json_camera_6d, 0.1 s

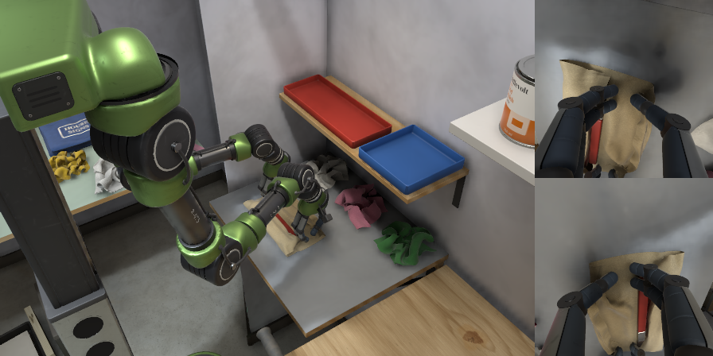R 119 159 1472, -6 81 59, -84 28 -46, 16, tips 0 -17 145, 12 16 147, -12 16 146. L 23 53 1610, -5 81 59, 80 -32 50, 17, tips 0 18 145, 12 -16 146, -12 -16 146. Base. Camera 1997, -7 -76 -64
{"right": {"position": [0.119, 0.159, 1.472], "rotation": [0.538, 0.521, -0.663, -0.841, 0.278, -0.463], "gripper": 0.016, "thumb": [0.000, -0.017, 0.145], "index": [0.012, 0.016, 0.147], "middle": [-0.012, 0.016, 0.146]}, "left": {"position": [0.023, 0.053, 1.610], "rotation": [-0.592, -0.501, 0.631, 0.804, -0.317, 0.502], "gripper": 0.017, "thumb": [0.000, 0.018, 0.145], "index": [0.012, -0.016, 0.146], "middle": [-0.012, -0.016, 0.146]}, "base": [0.000, 0.000, 0.000]}

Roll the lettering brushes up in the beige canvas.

{"right": {"position": [0.120, 0.160, 1.473], "rotation": [0.538, 0.521, -0.663, -0.841, 0.278, -0.464], "gripper": 0.016, "thumb": [0.000, -0.018, 0.145], "index": [0.012, 0.016, 0.147], "middle": [-0.012, 0.016, 0.147]}, "left": {"position": [0.023, 0.055, 1.612], "rotation": [-0.592, -0.501, 0.631, 0.804, -0.317, 0.502], "gripper": 0.017, "thumb": [0.000, 0.018, 0.146], "index": [0.012, -0.016, 0.146], "middle": [-0.012, -0.016, 0.146]}, "base": [0.000, 0.000, 0.000]}
